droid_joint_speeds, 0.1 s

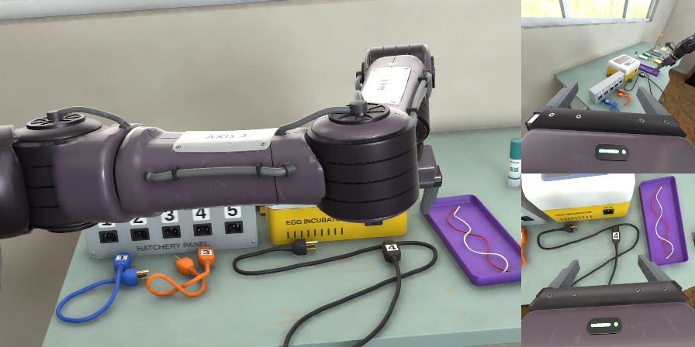R joints 80 123 -83 96 -61 11 -101, 297 -673 143, 44 -9 -89, -20 -98 0, 110. L joints 48 37 -31 140 -60 -24 -84, 403 -59 344, 45 -85 -27, -88 -47 1, 110. Torso joints 680. Camera -641 -266 686, 88 -20 -42, -25 -97 -6

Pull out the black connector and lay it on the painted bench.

done
